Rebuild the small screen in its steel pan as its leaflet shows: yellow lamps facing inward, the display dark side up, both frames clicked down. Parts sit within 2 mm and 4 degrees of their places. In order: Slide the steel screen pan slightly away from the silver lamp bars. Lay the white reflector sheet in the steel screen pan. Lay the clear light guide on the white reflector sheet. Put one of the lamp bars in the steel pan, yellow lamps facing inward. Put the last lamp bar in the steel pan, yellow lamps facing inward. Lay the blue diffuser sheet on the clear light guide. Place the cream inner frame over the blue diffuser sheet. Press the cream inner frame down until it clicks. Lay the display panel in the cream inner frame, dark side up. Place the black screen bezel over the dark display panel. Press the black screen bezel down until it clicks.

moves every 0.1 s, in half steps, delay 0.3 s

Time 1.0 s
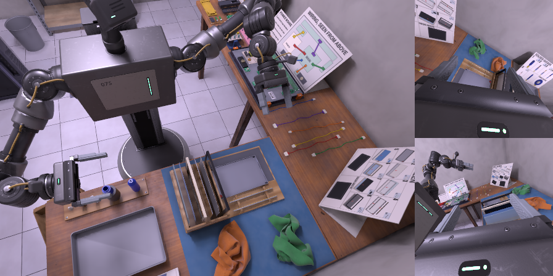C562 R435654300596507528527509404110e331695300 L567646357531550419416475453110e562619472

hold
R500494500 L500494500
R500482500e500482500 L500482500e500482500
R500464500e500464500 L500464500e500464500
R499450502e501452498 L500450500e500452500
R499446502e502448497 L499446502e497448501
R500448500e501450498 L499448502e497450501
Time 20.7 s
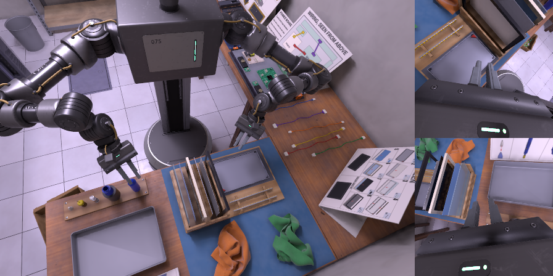C562 R446685305542576451424500435021e358639337 L541701348466580451416497555012e618658408

L439478474504460498500e375352376
L436484475504458498500e351358389
L435488477504456498500e333370409
L435494477505458499500e333388437
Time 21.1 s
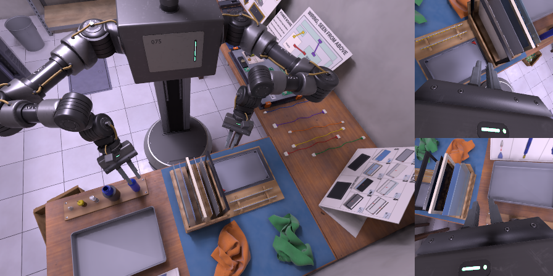C562 R446685305542576451424500435021e358639337 L530694344481582446404497529012e603636381

L438498476505458499500e339406459
L445508480504460498500e352432473
L454520480504460498500e368460482
L464524482503466499500e396480489
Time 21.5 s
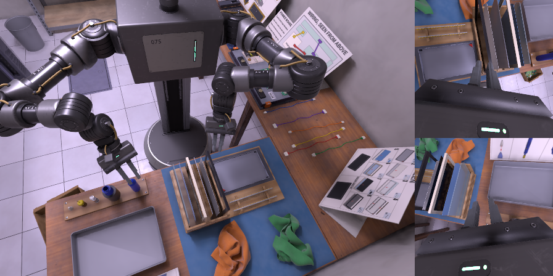C562 R446685305542576451424500435021e358639337 L517692338498583445400498501012e571610363

L475520488502474501500e430490494
L487512495502486501500e460494498
L494506499
L500500500
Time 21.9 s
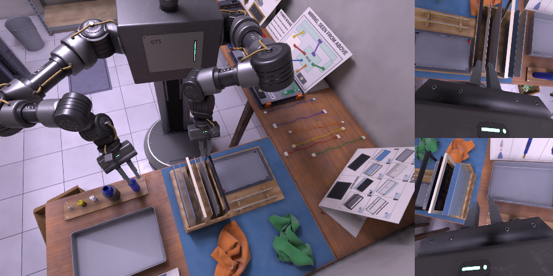C562 R446685305542576451424500435021e358639337 L507695334514584448403500474012e544600359

L502500501500500500500
hold
hold
L500506496e497500501
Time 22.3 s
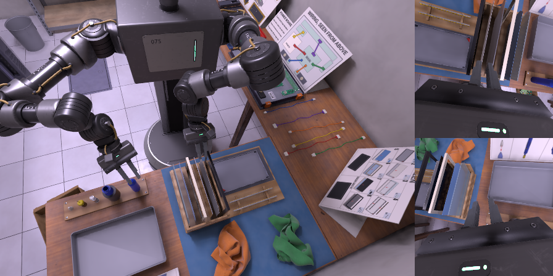C562 R446685305542576451424500435021e358639337 L505697333517585450405500468012e539600359

L502514492e493500500
L507526483e492506498
L510536478e500518493
L509540475
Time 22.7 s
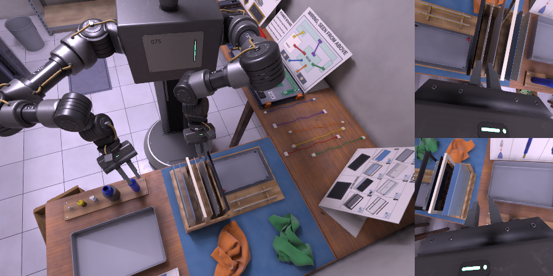C562 R446685305542576451424500435021e357639337 L506697333517585450405500468012e539600359

L508540477
L508536477
L507536479
L507530483
